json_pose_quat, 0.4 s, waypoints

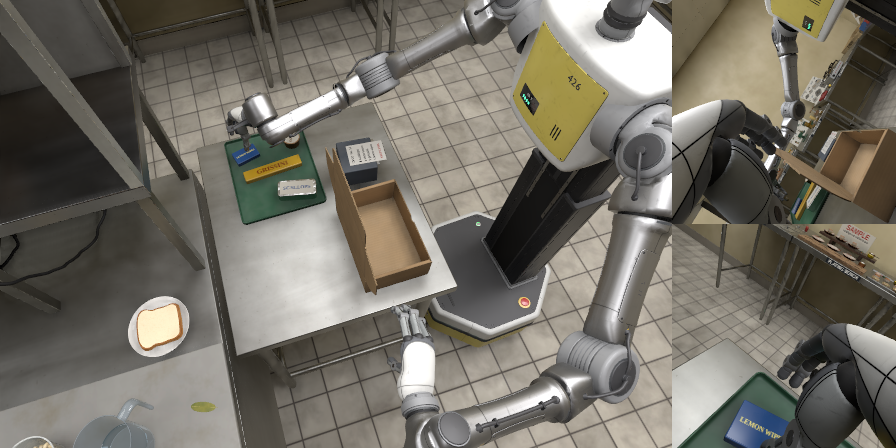R 791 -464 93, 20 4 -98, 21 -98 0, 64, tips 12 11 134, 25 92 135, 6 91 135, -11 92 131. L 599 322 277, 10 -67 -74, 48 68 -55, 92, tips 10 3 134, 25 -106 135, 6 -106 135, -11 -106 131. Base. Camera 759 502 1190, -12 -46 -88, -94 34 -5
{"right": {"position": [0.791, -0.464, 0.093], "rotation": [0.012, -0.989, -0.107, -0.104], "gripper": 0.064, "thumb": [0.012, 0.011, 0.134], "index": [0.025, 0.092, 0.135], "middle": [0.006, 0.091, 0.135], "ring": [-0.011, 0.092, 0.131]}, "left": {"position": [0.599, 0.322, 0.277], "rotation": [0.133, 0.217, 0.906, -0.337], "gripper": 0.092, "thumb": [0.010, 0.003, 0.134], "index": [0.025, -0.106, 0.135], "middle": [0.006, -0.106, 0.135], "ring": [-0.011, -0.106, 0.131]}, "base": [0.000, 0.000, 0.000]}

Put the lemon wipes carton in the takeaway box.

{"right": {"position": [0.793, -0.463, 0.047], "rotation": [0.011, -0.989, -0.102, -0.103], "gripper": 0.065, "thumb": [0.013, 0.011, 0.134]}, "left": {"position": [0.599, 0.323, 0.276], "middle": [0.006, -0.105, 0.135]}, "base": [0.000, 0.000, -0.001]}
